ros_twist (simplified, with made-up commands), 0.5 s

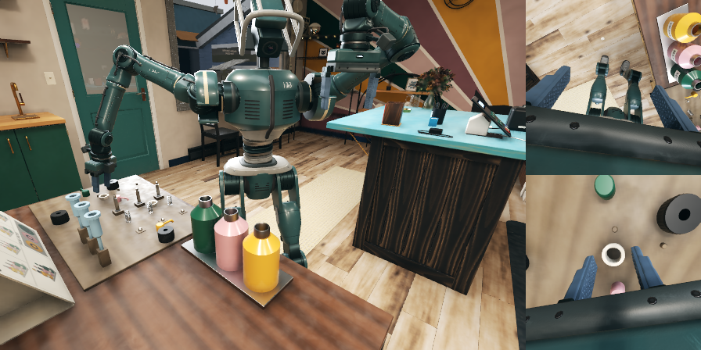R -41 -645 863, -8 -21 -98, -92 39 -1, 48. L 427 116 1232, 0 0 -100, 0 -100 0, 110. Base. Camera 1012 -240 1307, -90 22 -38, 23 97 2

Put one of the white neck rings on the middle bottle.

right_twist: {linear: {x: 0.002, y: -0.004, z: -0.026}, angular: {x: 0.01, y: 0.00, z: 0.00}}
right_gripper: {position: 0.048}
left_twist: {linear: {x: 0.000, y: 0.000, z: 0.000}, angular: {x: 0.00, y: 0.00, z: 0.00}}
left_gripper: {position: 0.110}
cmd_vel: {linear: {x: 0.000, y: 0.000}, angular: {z: 0.000}}
